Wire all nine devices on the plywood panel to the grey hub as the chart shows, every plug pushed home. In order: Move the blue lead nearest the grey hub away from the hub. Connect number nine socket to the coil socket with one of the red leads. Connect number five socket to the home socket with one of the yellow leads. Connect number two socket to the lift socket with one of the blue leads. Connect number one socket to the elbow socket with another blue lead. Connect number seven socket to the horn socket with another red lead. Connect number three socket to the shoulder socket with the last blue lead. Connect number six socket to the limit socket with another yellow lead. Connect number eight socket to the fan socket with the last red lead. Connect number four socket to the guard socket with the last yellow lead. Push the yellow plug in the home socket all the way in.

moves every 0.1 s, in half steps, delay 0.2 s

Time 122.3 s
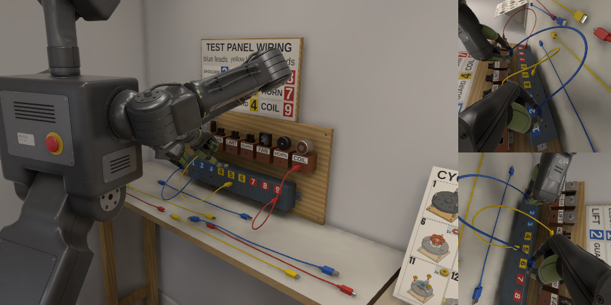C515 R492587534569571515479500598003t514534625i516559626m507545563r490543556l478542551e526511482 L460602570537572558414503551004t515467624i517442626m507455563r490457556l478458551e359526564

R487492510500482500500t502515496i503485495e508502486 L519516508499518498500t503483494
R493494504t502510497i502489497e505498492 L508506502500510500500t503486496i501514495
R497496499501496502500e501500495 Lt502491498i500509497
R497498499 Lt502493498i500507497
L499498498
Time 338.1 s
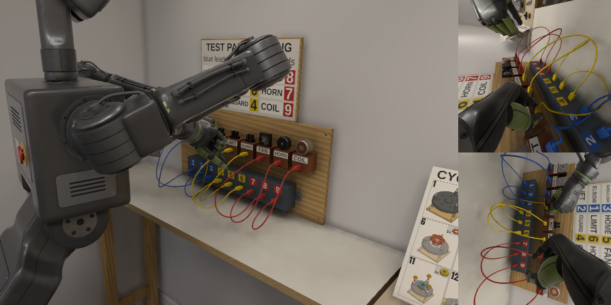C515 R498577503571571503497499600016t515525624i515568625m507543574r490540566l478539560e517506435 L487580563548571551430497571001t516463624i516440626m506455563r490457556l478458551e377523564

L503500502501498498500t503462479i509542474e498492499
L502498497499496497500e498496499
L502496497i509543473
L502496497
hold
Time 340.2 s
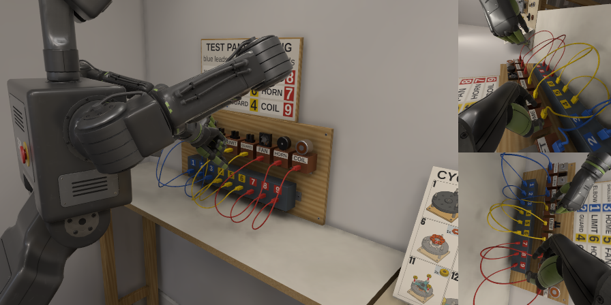C515 R498578503571571503497499600016t515525624i515568625m507543574r490540566l478539560e517506435 L483574558548571551428498570016t515475624i515431625m507457572r490460566l479461559e373522564

hold
hold
R502490492t500494500i500506500 L464488502500494500500t500507500i500494500
R504480489t500489500i500511500 L428480509500488500500t500511500i500489500
R504474486 L414478513501486498500
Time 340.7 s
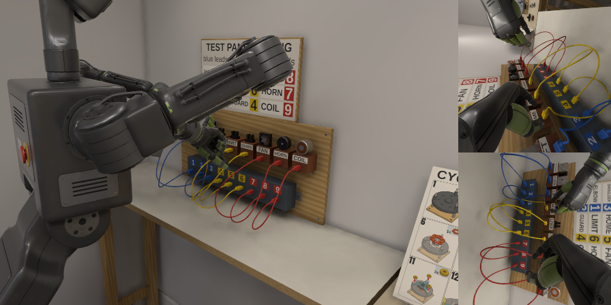C515 R499578503571571503497499600016t515525624i515569625m507543574r490540566l478539560e517506435 L482573558548571551428498570016t515475624i515431625m507457574r490460566l479461559e372522563

R507472483 L416478514498484499500i500495500
R512470479 L419480520498480499500
R515468474 L423482525500480500500
R515466474 L424484528500478500500
R511468476 L428486525498480499500
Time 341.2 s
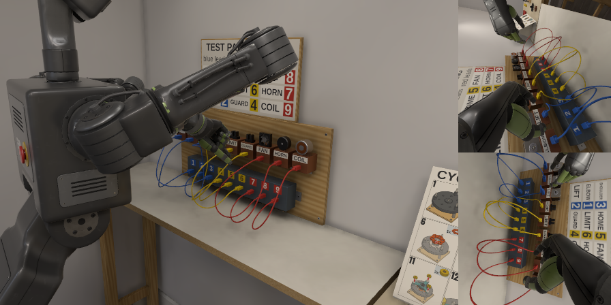C515 R501570499571571503497499600032t515514624i515579625m506543574r490540566l478539560e519502429 L459568563541571558418500557032t515486624i515421625m507457574r490460566l479461559e349532556

R505478487 L454492515498488499500
hold
R501498498 L500498500501498503500
hold
hold
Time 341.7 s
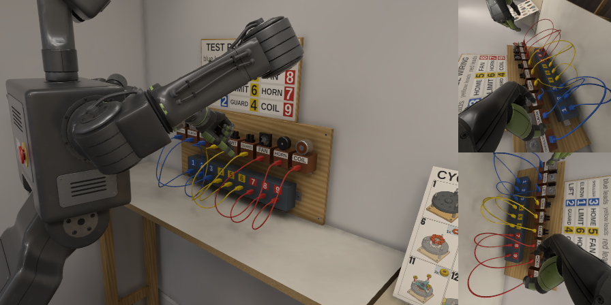C515 R503565496571571503497499600032t515514624i515579625m506543574r490540566l478539560e520499421 L446566568534571561412501548032t515486624i515421625m507457574r490460566l479461559e337541547

hold
hold
hold
R499498497
hold
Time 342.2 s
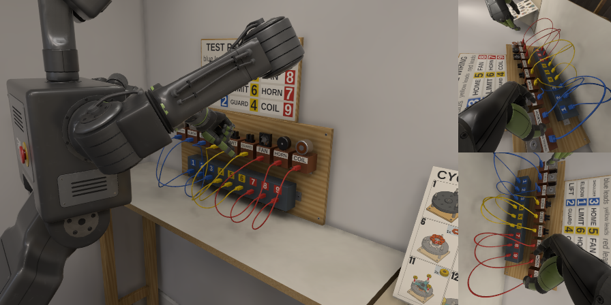C515 R503565496571571503497499600032t515514624i515579625m506543574r490540566l478539560e520498421 L446566568533571562412500547032t515486624i515421625m507457574r490460566l479461559e337541547

hold
hold
hold
hold
hold
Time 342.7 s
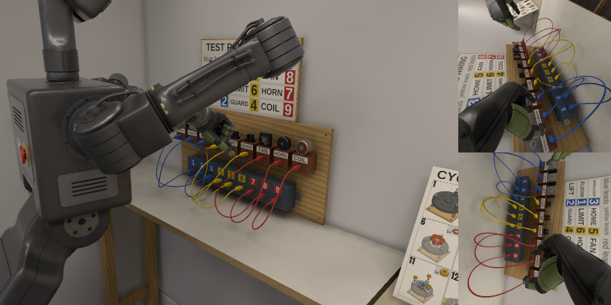C515 R503565496571571503497499600032t515514624i515579625m506543574r490540566l478539560e520498421 L447566568533571562412500547032t515486624i515421625m507457574r490460566l479461559e337541547

R500498496
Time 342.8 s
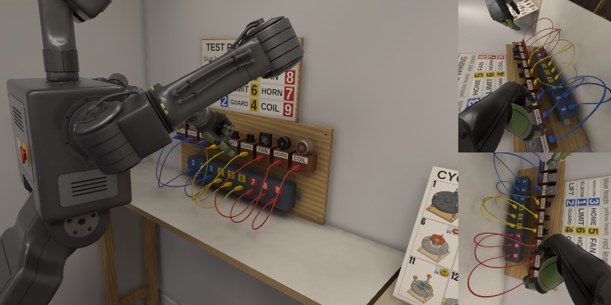C515 R503565496571571503497499600032t515514624i515579625m506543574r490540566l478539560e520498421 L447566568533571562412500547032t515486624i515421625m507457574r490460566l479461559e337541547

done
